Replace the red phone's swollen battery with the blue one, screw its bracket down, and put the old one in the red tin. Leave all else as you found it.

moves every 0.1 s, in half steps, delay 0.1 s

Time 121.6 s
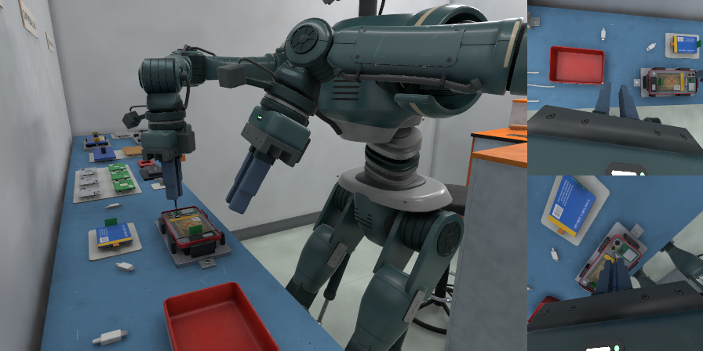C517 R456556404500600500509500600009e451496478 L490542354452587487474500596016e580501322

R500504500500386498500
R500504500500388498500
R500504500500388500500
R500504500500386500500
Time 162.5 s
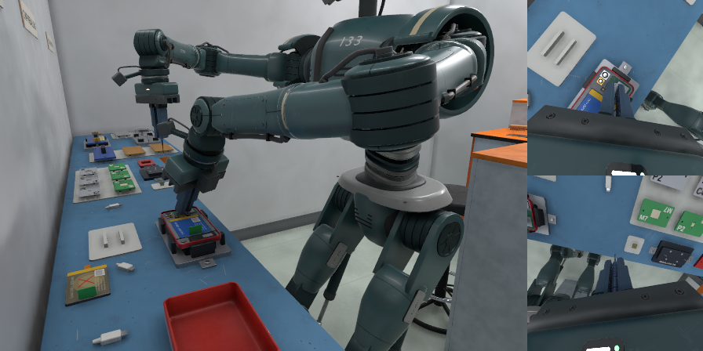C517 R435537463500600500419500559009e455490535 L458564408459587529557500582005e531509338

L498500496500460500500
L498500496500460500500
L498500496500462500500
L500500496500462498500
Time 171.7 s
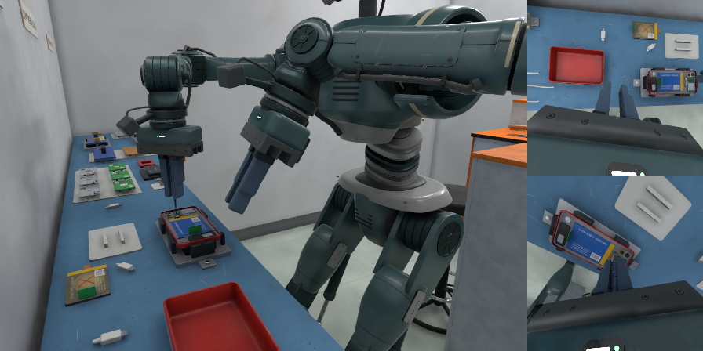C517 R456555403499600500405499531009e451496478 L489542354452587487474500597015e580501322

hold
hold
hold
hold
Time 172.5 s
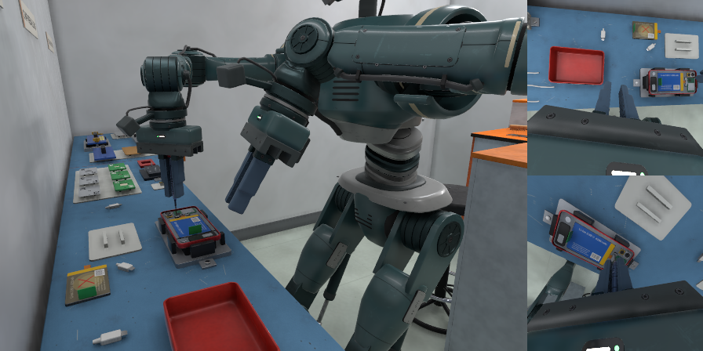C517 R456555403499600500405499531009e451496478 L489542354452587487474500597015e580501322

hold
hold
R500498500500500498500
hold
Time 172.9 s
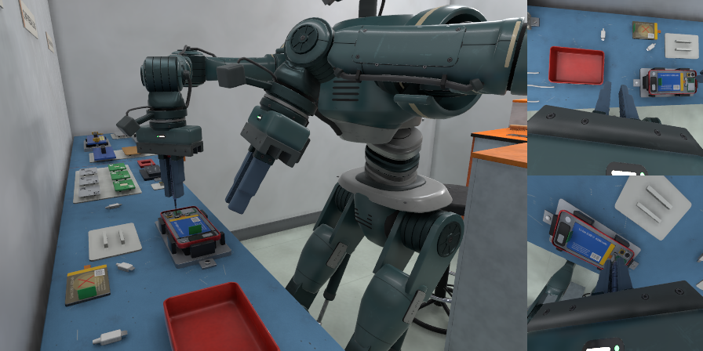C517 R456555403499600500405499531009e451496478 L489542354452587487474500597015e580501322

hold
hold
R500502500
hold
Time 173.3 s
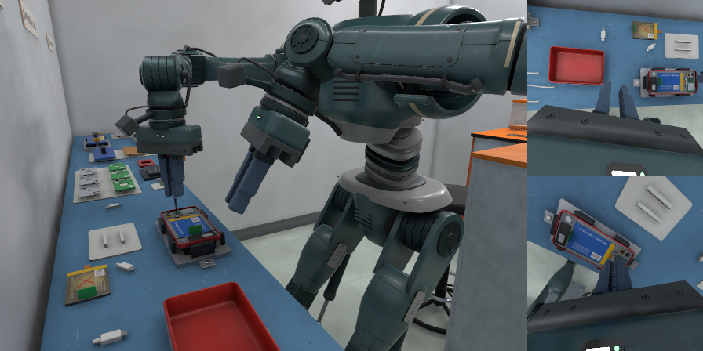C517 R456555403500600500405500531009e451496479 L489542354452587487474500597015e580501322

hold
hold
hold
hold
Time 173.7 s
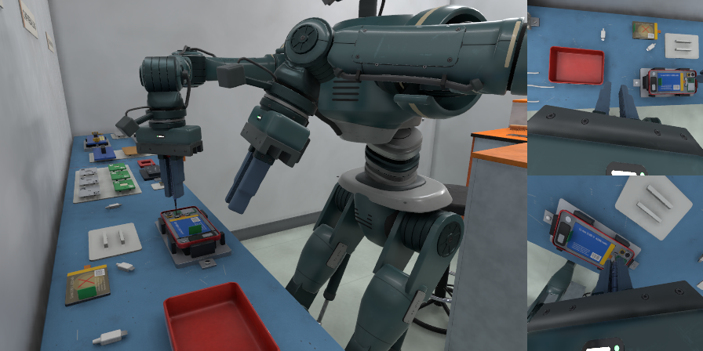C517 R456555403500600500405500531009e451497478 L489542354452587487474500597015e580501322

hold
hold
hold
hold
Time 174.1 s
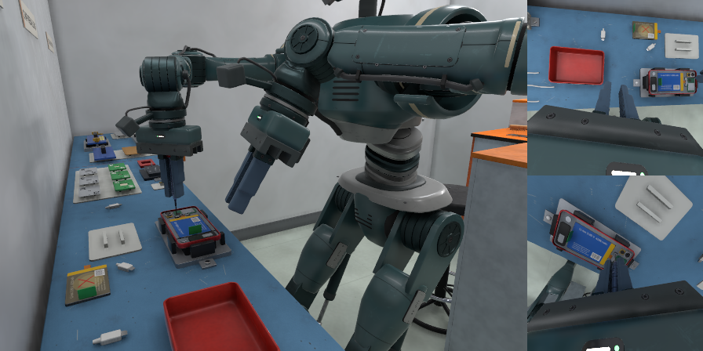C517 R456555403500600500405500531009e451497478 L489542354452587487474500597015e580501322

hold
hold
hold
hold
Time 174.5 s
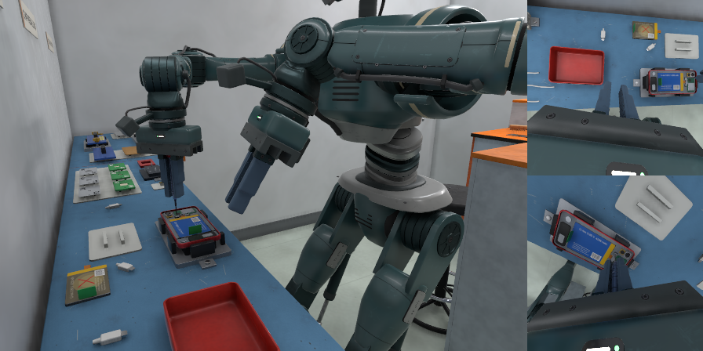C517 R456555403500600500405500531009e451496478 L489542354452587487474500597015e580501322

hold
hold
hold
R500500500502500500500
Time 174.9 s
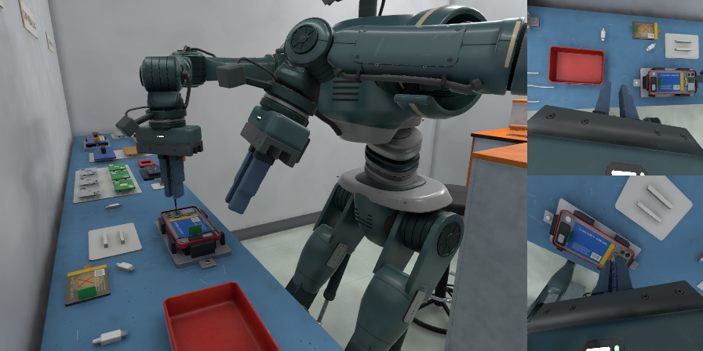C517 R456555403500600500405500531009e451496478 L489542354452587487474500597015e580501322

R500498500504500500500
hold
hold
R500502502
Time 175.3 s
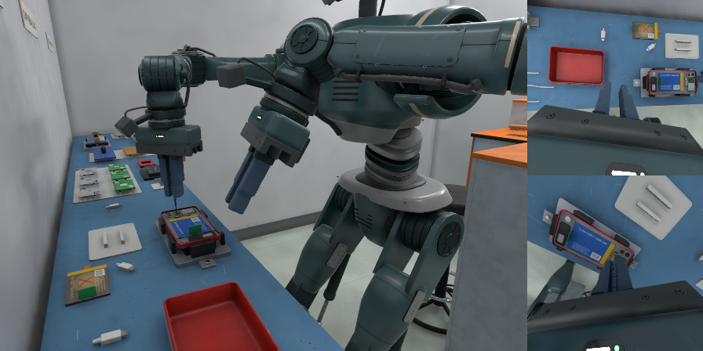C517 R456555403500600501405499531009e452496478 L489542354452587487474500597015e580501322

hold
hold
hold
hold
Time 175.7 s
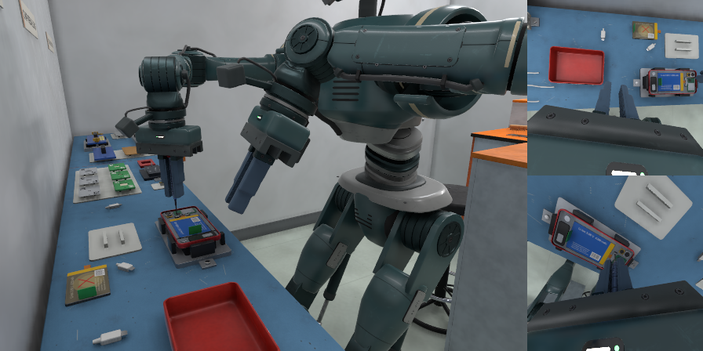C517 R456555403500600501405499531009e452496478 L489542354452587487474500597015e580501322

hold
hold
hold
hold
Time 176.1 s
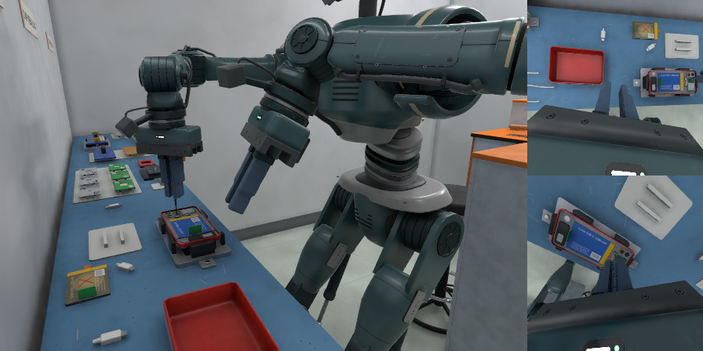C517 R456555404500600501405499531009e452496478 L489542354452587487474500597015e580501322

hold
hold
hold
hold
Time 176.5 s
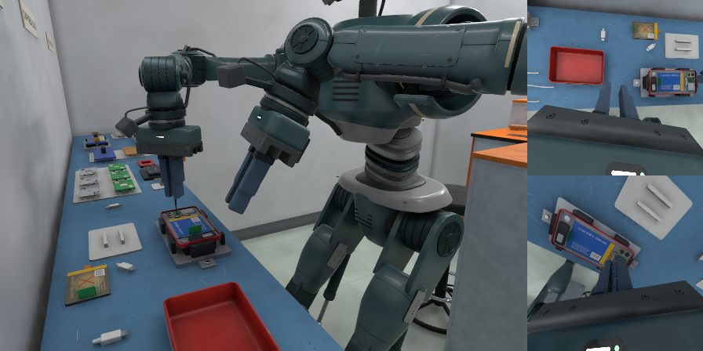C517 R456555404500600501405499531009e452496478 L489542354452587487474500597015e580501322

hold
hold
hold
hold
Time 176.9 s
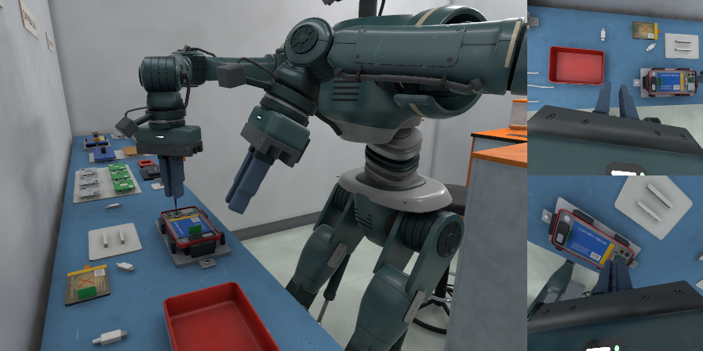C517 R456555404500600501405499531009e452496478 L489542354452587487474500597015e580501322

R500500500498500502500
R500498500496500502500
hold
R500498500498500500500
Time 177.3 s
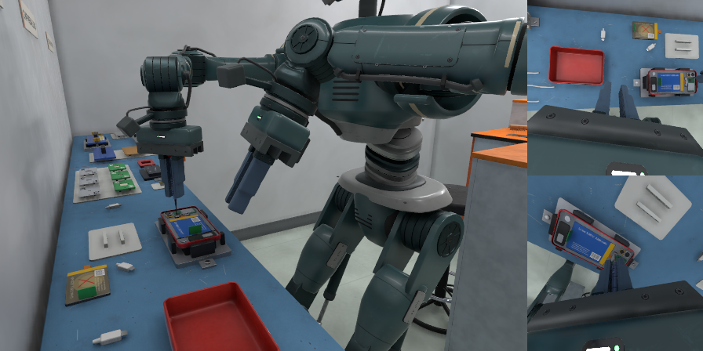C517 R457555404499600500405499531009e451496478 L489542354452587487474500597015e580501322

R500500500
R500502500
hold
hold
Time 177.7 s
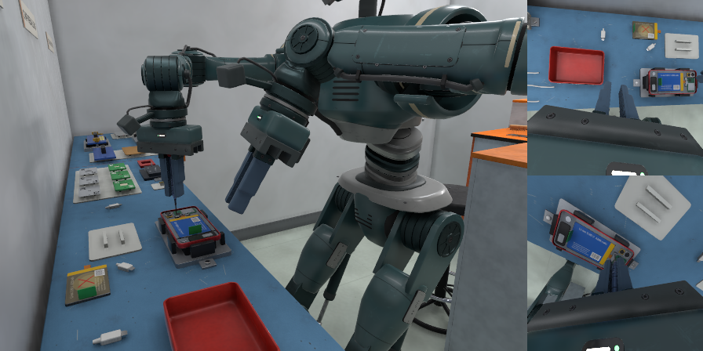C517 R456555403499600499405499531009e451496479 L489542354452587487474500597015e580501322

hold
hold
hold
hold
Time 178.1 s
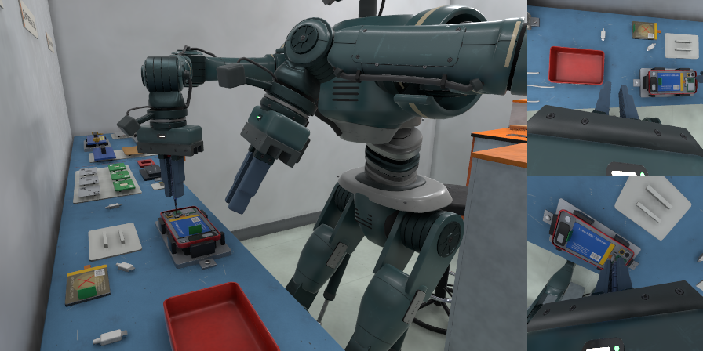C517 R456555404499600499405499531009e451496479 L489542354452587487474500597015e580501322

hold
hold
hold
hold
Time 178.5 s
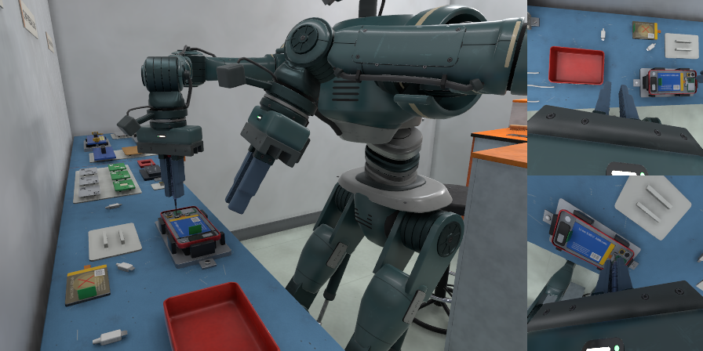C517 R456555404499600499405499531009e451496479 L489542354452587487474500597015e580501322

hold
hold
hold
hold
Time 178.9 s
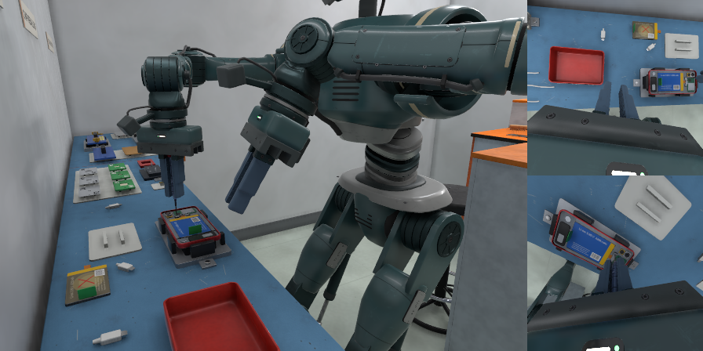C517 R457555404499600499405499531009e451496479 L489542354452587487474500597015e580501322

hold
hold
hold
R500502500
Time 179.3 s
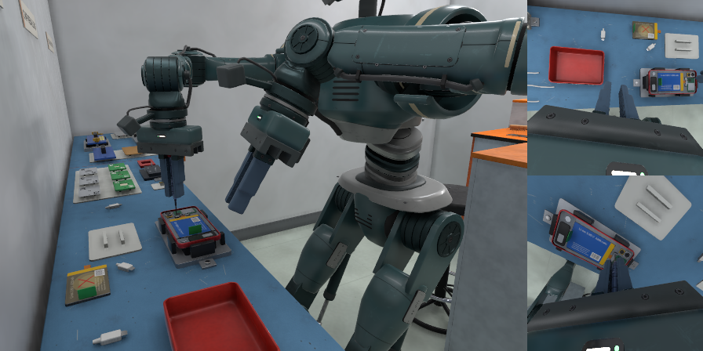C517 R456555404499600499405499531009e451496479 L489542354452587487474500597015e580501322

hold
hold
hold
hold
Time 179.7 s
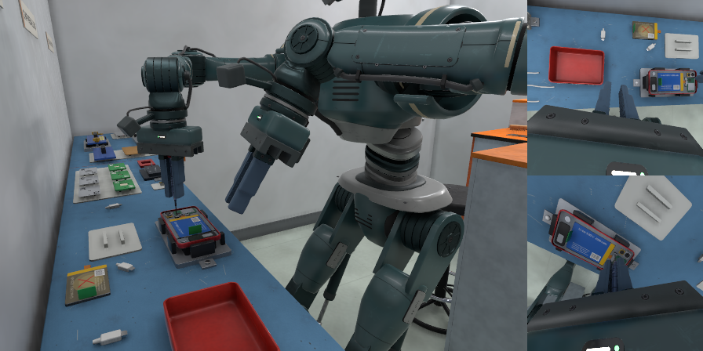C517 R456556404499600499405499531009e451496479 L489542354452587487474500597015e580501322

hold
hold
hold
hold
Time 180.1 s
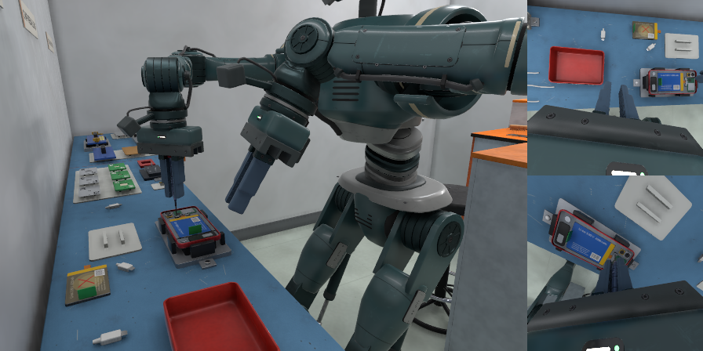C517 R456556404499600499405499531009e451497479 L489542354452587487474500597015e580501322

R500502500
hold
hold
hold
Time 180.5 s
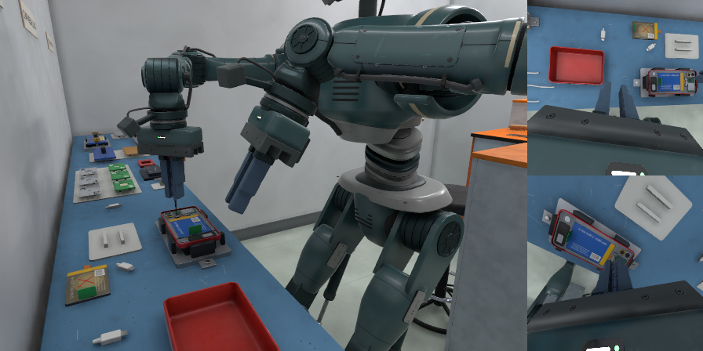C517 R456556404499600499405499531009e451497479 L489542354452587487474500597015e580501322

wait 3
R500502500
hold
R500502500
hold
hold
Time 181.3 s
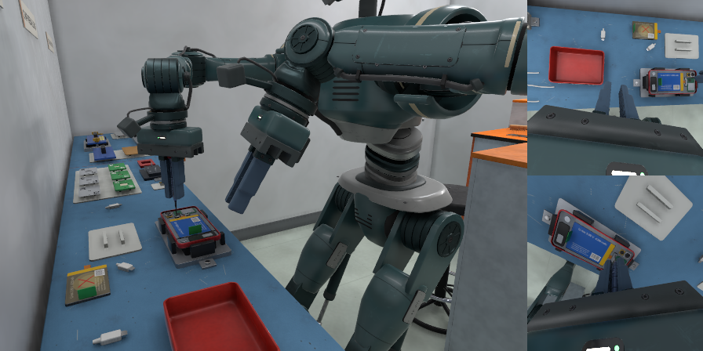C517 R457556403499600499405499531009e451497479 L489542354451587487474500597015e580501322

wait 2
R500500500
R500498500
R500496500
R500492500500500498500
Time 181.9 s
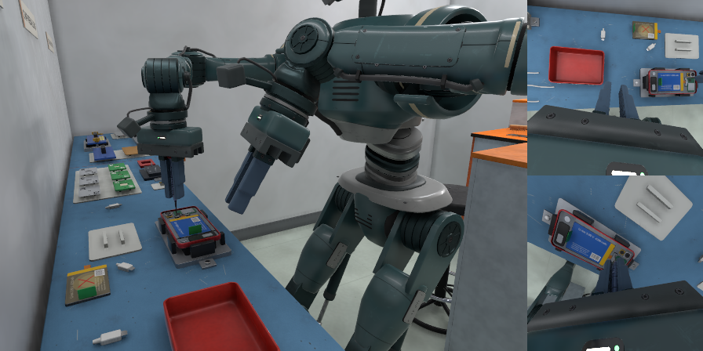C517 R457556404499600499405499531009e451497479 L489542354452587487474500597015e580501322

R498492500
R498494500502500498500
hold
R500500498500500500500
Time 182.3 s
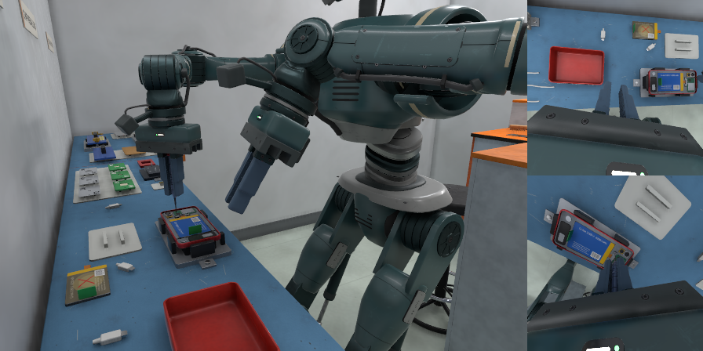C517 R456554404500600500405500531009e451496479 L489542354452587487474500597015e580501322

hold
R500500500
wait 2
R500504500
R500508500
R500510500
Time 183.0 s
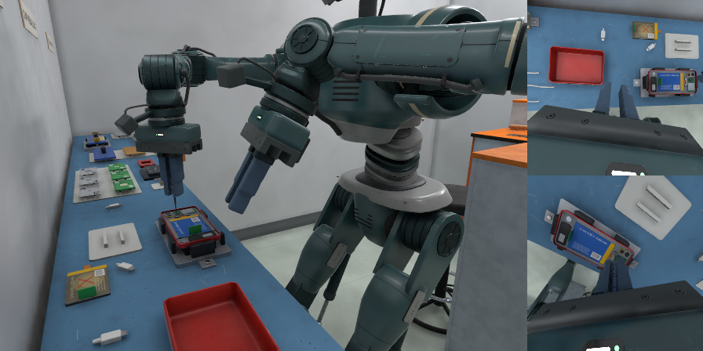C517 R456555403500600500405500531009e451496478 L489542354452587487474500597015e580501322

R500508500500508500500
R500504500500544500500
R500502500500584500500
R500502500500604500500
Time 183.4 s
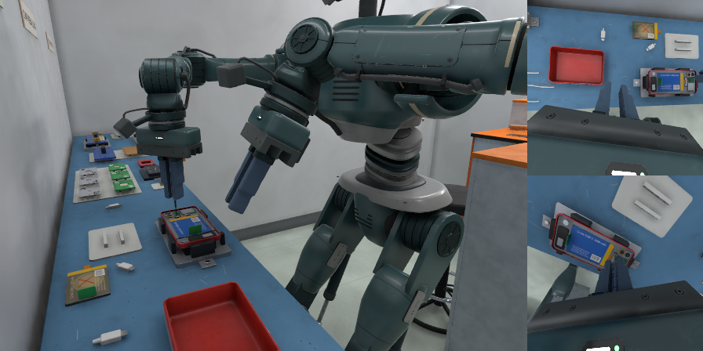C517 R456556403500600500410500544009e451497478 L490542354451587487474500597015e580501322

R500502500500608500500
R500502500500608500500
R500502500500608500500
R500502500500606500500
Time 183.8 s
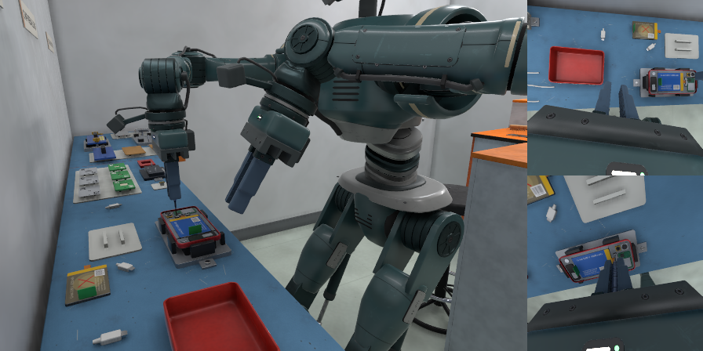C517 R456556403500600500467500594009e451497479 L490542354452587487474500597015e580501322

R500502500500606500500
R502502500500608500500
R502502500500608500500e500494500
R500502500502608500500
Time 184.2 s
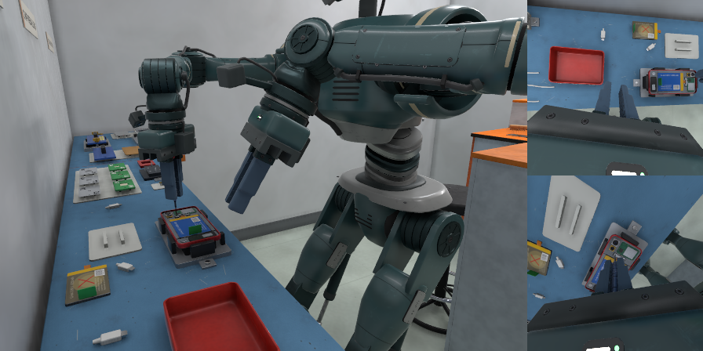C517 R456556403500600500544500590009e451497479 L489542354452587487474500597015e580501322

R500502500502608500500
R500502500500608502500
R500502502500606502500
R500502500500606500500
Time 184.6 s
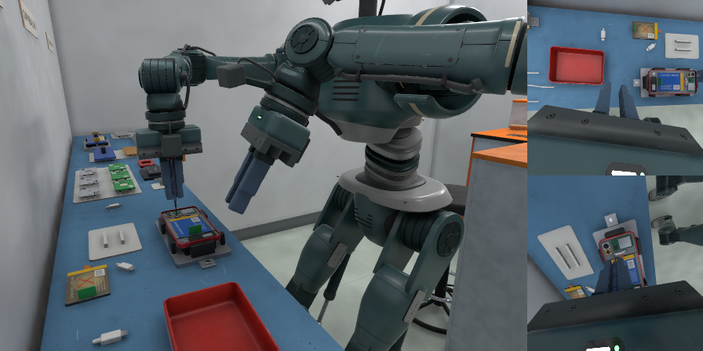C517 R456556403500600500595500531009e451496478 L490542354452587487474500597015e580501322

R500502500500608500500
R500502500502608500500e502490496
R500502500502606500500
R502502500500606500500
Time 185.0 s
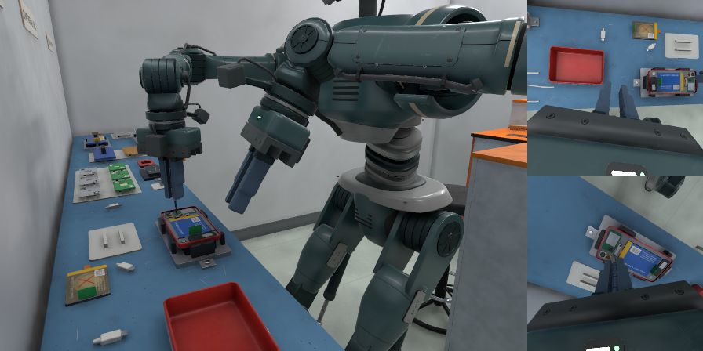C517 R456556403500600500588500453009e451495478 L490542354452587487474500596015e580501322

R502502500500608500500
R500502500500608500500
R500502500502606500500
R500502500502606500500
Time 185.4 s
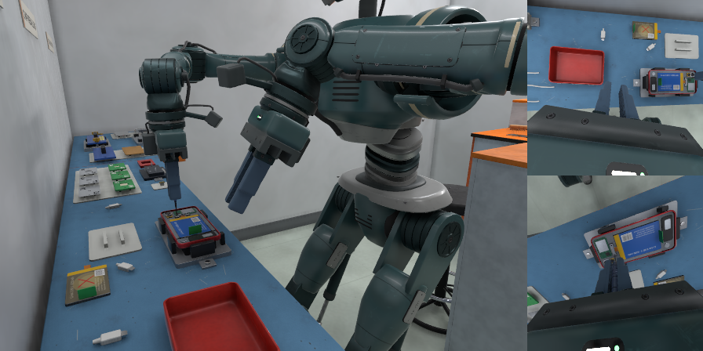C517 R456556403500600499528499404009e451494479 L489542354451587487474500597015e580501322

R500502500502608500500
R500502500500608500500
R500502500500606500500
R500502500502606500500
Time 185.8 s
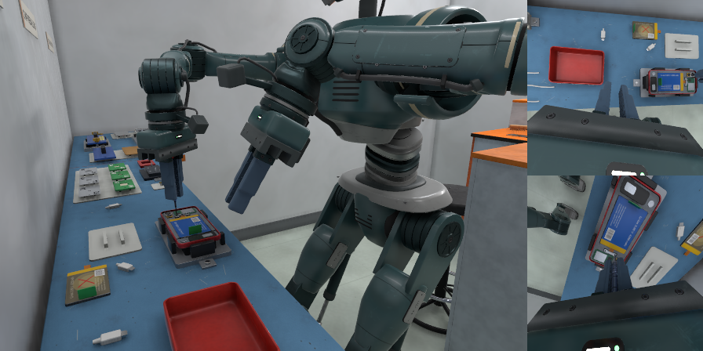C517 R456556403500600500451500413009e452493478 L489542354451587487474500597015e580501322

R502502500502600500500
R502498500500564500500
R502492500
R500490500
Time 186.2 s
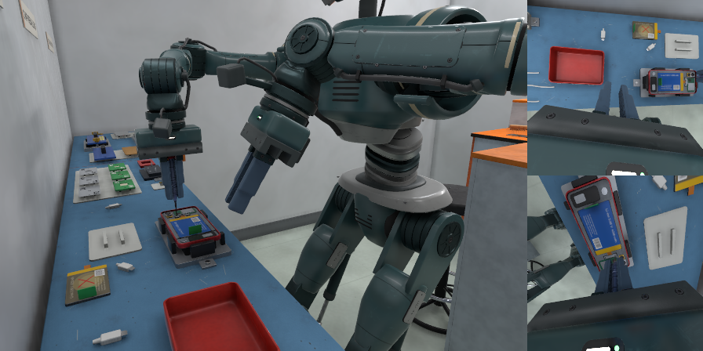C517 R457556403500600500408500462009e452492478 L489542354452587487474500597015e580501322

hold
hold
hold
hold
R498500500500456500500
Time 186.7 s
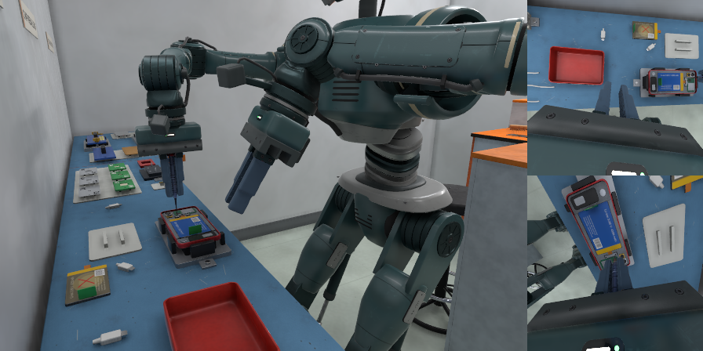C517 R457555403500600499407500463009e452491478 L489542354452587487474500597015e580501322

R498500500500412500500
R500500500500394500500
R500500500500394500500
R500500500500394500500
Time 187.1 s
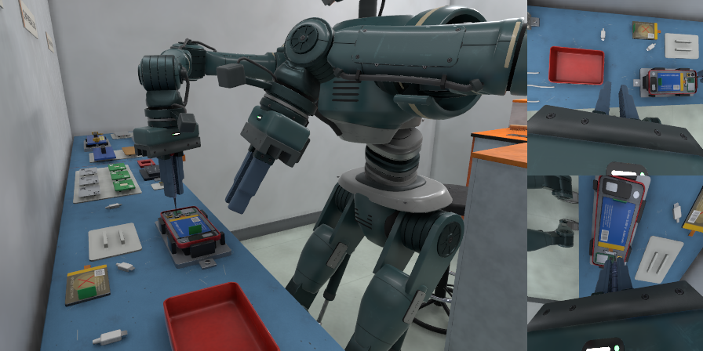C517 R456555403500600500446500416009e452492478 L489542354452587487474500597015e580501322

R500500500500392500500
R500500500498392500500
R502500500498392498500e500496500
R500500500500394498500
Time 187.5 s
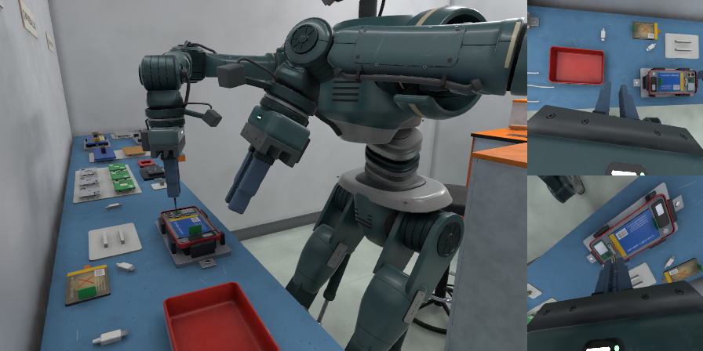C517 R456555404500600500522500403009e451494478 L489542354452587487474500597015e580501322

R500500500500394500500
R500500500500394500500
R500500500498392500500
R500500500498392498500
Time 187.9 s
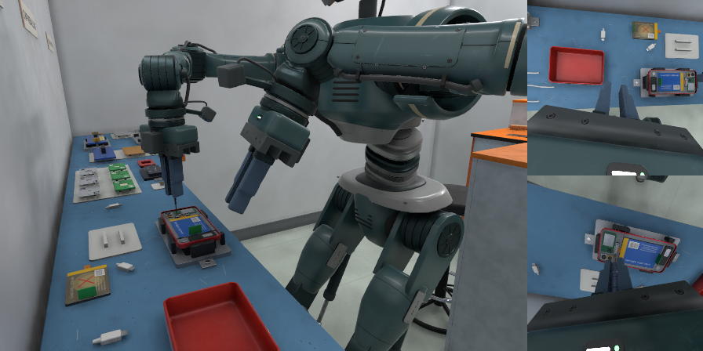C517 R456555404500600500585500448009e451494478 L489542354452587487474500597015e580501322

R500500500500392500500
R498500500500394500500
R500500500500394500500
R500500502500392498500
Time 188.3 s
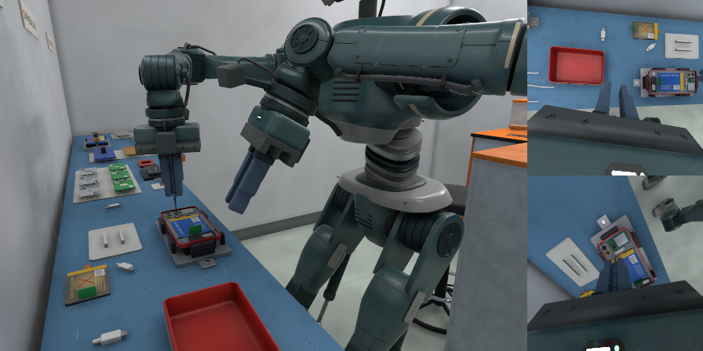C517 R456555403500600500597500525009e451495478 L489542354451587487474500597015e580501322

R500500500500392498500
R500500500498394500500
R500500500498394500500
R500500500500392500500
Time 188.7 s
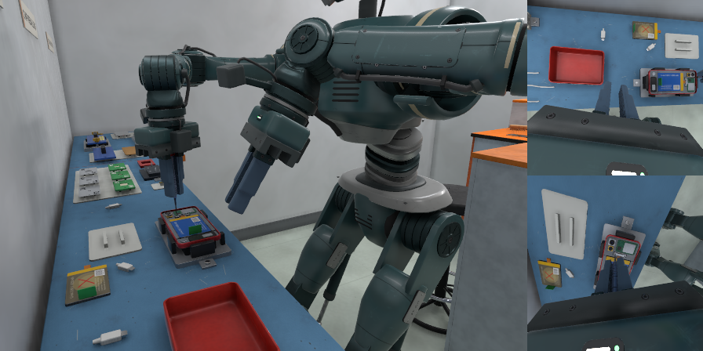C517 R456555404500600499550501586009e451496479 L489542354452587487474500597015e580501322

R500500500500392500500
R500500500500394500500
R500500500500394498500
R500500500500392498500e500498500
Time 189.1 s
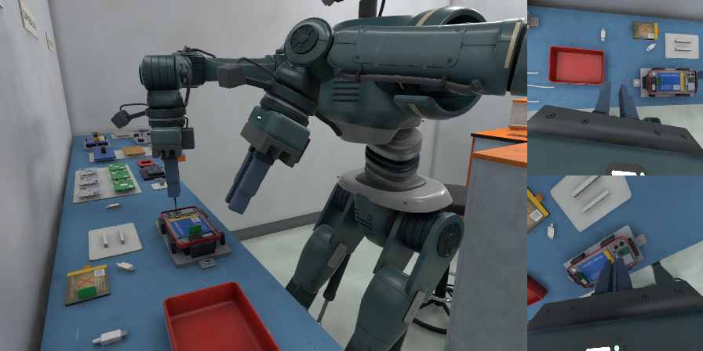C517 R456555404500600500473500596009e451497479 L489542354452587487474500597015e580501322

R500500500500392500500
R500500500500392500500
R500502500500400500500
R500502498500438500500
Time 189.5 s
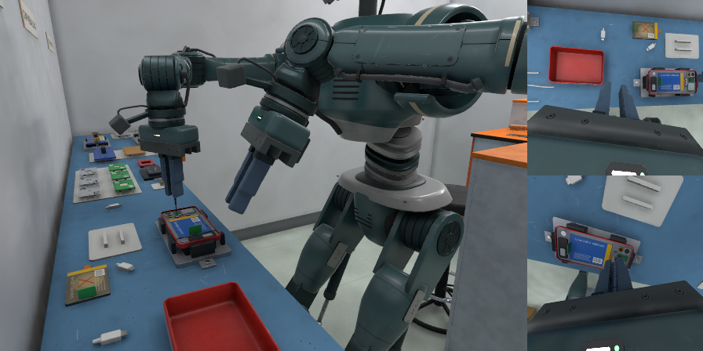C517 R456555404500600500412500548009e451497479 L490542354452587487474500597015e580501322

R500506500500478500500
R500508500500496500500
R500506500500506500500
R500504500500544500500
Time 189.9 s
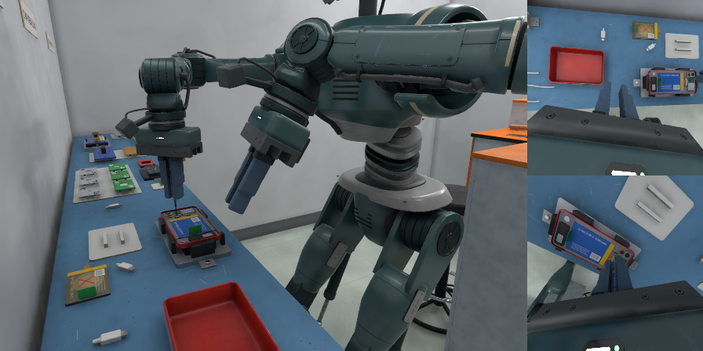C517 R456556403500600500405500531009e451498479 L489542354452587487474500597015e580501322

R500504500500586500500
R500502500500604500500
R500502500500608500500
R500502500500608500500
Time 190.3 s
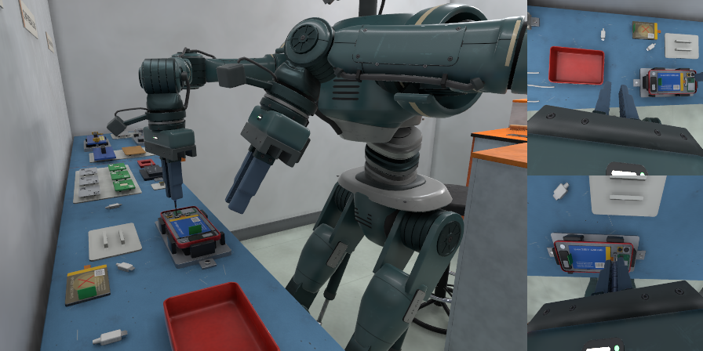C517 R456556403500600500440500580009e451498479 L489542354451587487474500597015e580501322

R500502500500608500500e500492502
R500502500500608500500
R500502500502608502500
R500502500502606502500
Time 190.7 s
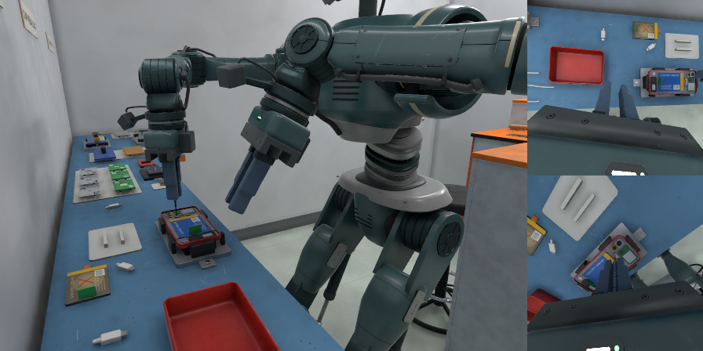C517 R456556404500600500516500599009e451497479 L490542354451587487474500596015e580501322

R500502500500606500500
R500502500500608500500
R500502500500608500500
R500502500500606502500
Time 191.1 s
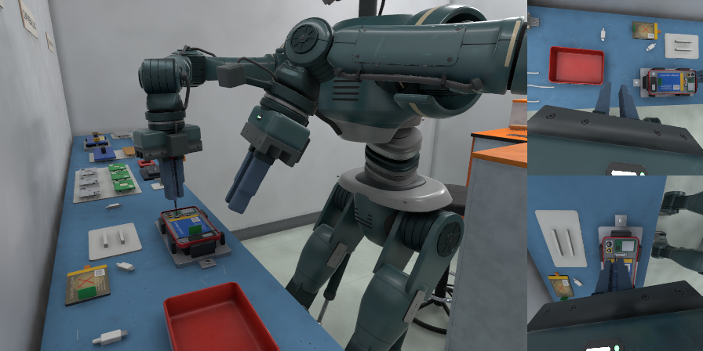C517 R456556404500600500582500557009e451496479 L489542354451587487474500597015e580501322

R500502500500606502500
R500502500500608500500
R500502500500608500500
R500502500500606500500
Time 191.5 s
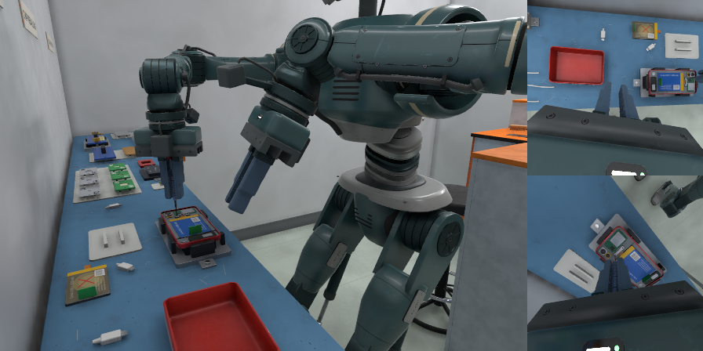C517 R456556404500600500598500481009e451496479 L489542354451587487474500597015e580501322

R500502500502606500500
R500502500502608500500
R500502500500608500500
R500502500500608502500e500492502
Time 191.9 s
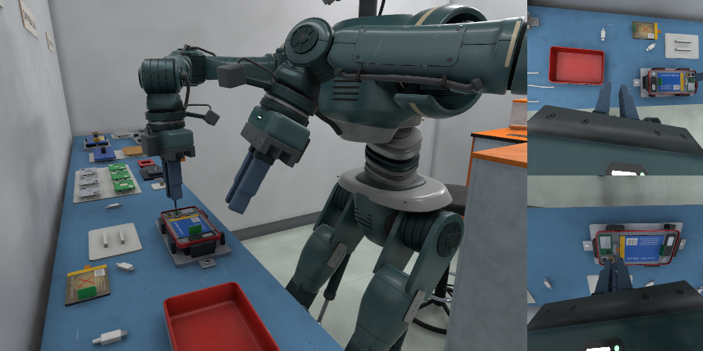C517 R456556403500600500555500417009e451496478 L490542354452587487474500597015e580501322

R500502500500606500500
R500502500502606500500
R500502500502608500500
R500502500500608500500
